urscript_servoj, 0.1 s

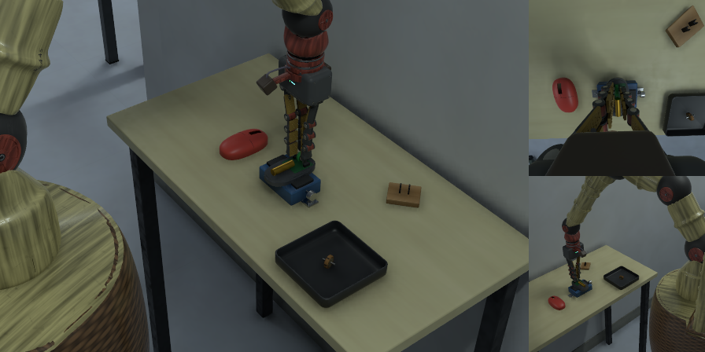R joints 8 35 32 79 0 34 11, 645 -90 79, 0 0 -100, -35 -94 0, 13. Torso joints 336. Camera -457 -736 1063, 64 42 -64, 55 -83 0
servoj([0.1480, 0.6116, 0.5575, 1.3810, 0.0075, 0.5849, 0.1989])
rq_move(231)
set_torso([0.336])

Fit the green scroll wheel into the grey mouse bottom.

rq_move(214)
